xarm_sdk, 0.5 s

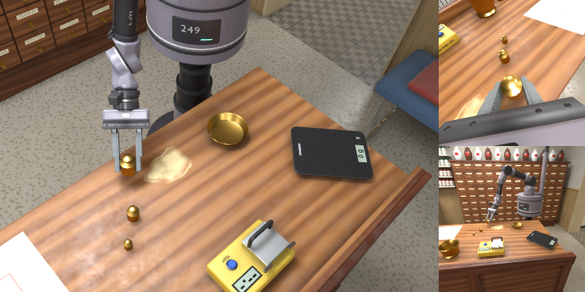R 620 -147 918, 69 7 -72, 11 -99 0, 40. Camera 1257 14 1835, -62 6 -79, -1 100 8
arm.set_servo_cartesian([619.9, -147.4, 918.0, 179.8, -44.2, 6.4])
arm.set_gripper_position(311)

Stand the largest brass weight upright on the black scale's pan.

arm.set_servo_cartesian([603.8, -41.5, 961.3, 180.2, -44.3, 13.9])
arm.set_gripper_position(233)
